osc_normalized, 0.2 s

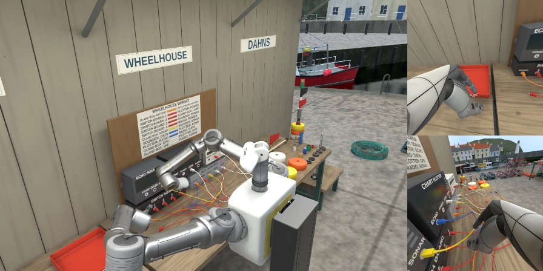R 665 -107 216, 59 -25 -76, -40 -92 0, 16, tips 15 28 135, 16 74 135, 7 47 79, -11 44 71. L 498 345 253, 17 -39 -91, -91 -41 0, 16, tips 15 -28 134, 16 -74 135, 7 -47 80, -11 -44 71. Base. Camera -442 903 1168, 61 -69 -38, -76 -65 -3

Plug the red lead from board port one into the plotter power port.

[-0.062, -0.304, 0.017, -0.001, -0.006, -0.306, 0.69, 0.000, 0.000, 0.000, 0.000, 0.000, 0.000, 0.000, 0.000, 0.000, 0.000, 0.000, 0.000, -0.002, 0.000, 0.001, 0.000, 0.000, 0.000, 0.69, 0.000, 0.000, 0.000, 0.000, 0.000, 0.000, 0.000, 0.000, 0.000, 0.000, 0.000, 0.000, 0.000, 0.000, 0.000]
